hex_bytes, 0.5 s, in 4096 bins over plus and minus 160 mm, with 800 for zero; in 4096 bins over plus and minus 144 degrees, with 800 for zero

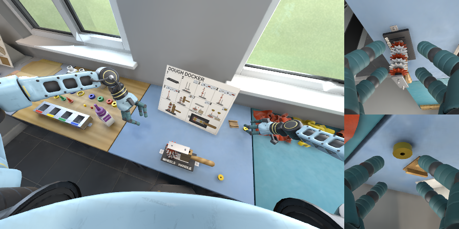R 477 649 353, -24 82 52, -90 0 -43, 38, tips 18 -27 131, 19 27 131, -19 27 131, -19 -27 131. L -157 483 309, 35 91 -23, 55 0 83, 35, tips 18 25 132, 19 -26 131, -19 -26 131, -19 26 131. Base. Camera 703, 0 83 56, 100 0 0

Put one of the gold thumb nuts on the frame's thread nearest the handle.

7DC7F38F587A8048B1A9C800800800800800800800800800800800800800800800800800800AF8800800800800800800800800800800800800800800800
